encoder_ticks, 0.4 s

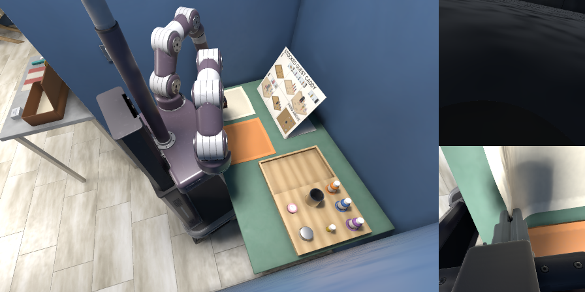R joints -57 43 33 79 0 24 -16, 288 167 50, 1 1 -100, 95 -30 0, 5. L joints 32 30 46 90 -2 14 42, 352 372 51, 0 1 -100, 95 -31 0, 5. Torso joints 764. Base. Camera -87 -555 973, 24 49 -84, 84 -53 -7
1396,2541,2425,2943,2052,2318,1871,5,2409,2387,2575,3068,2030,2206,2524,5,764,0,0,2048

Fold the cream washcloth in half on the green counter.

1467,2484,2387,2954,2051,2407,1800,0,2346,2354,2504,3047,2040,2332,2579,0,764,0,0,2048
